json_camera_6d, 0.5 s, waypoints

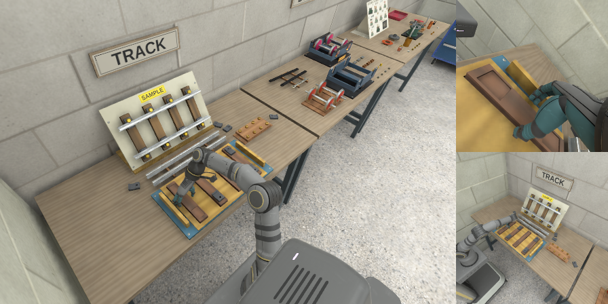R -176 199 1066, -5 67 74, -73 49 -49, 57, tips 12 4 105, 18 73 106, 4 73 106. Base. Camera 969, 4 -67 -74
{"arm": {"position": [-0.176, 0.199, 1.066], "rotation": [0.687, 0.565, -0.457, -0.725, 0.486, -0.488], "gripper": 0.057, "thumb": [0.012, 0.004, 0.105], "index": [0.018, 0.073, 0.106], "middle": [0.004, 0.073, 0.106]}, "base": [0.000, 0.000, 0.000]}

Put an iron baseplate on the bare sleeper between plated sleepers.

{"arm": {"position": [-0.192, 0.163, 1.043], "rotation": [0.615, 0.609, -0.501, -0.787, 0.432, -0.441], "gripper": 0.059, "thumb": [0.012, 0.004, 0.104], "index": [0.018, 0.075, 0.105], "middle": [0.004, 0.075, 0.106]}, "base": [0.000, 0.001, 0.000]}
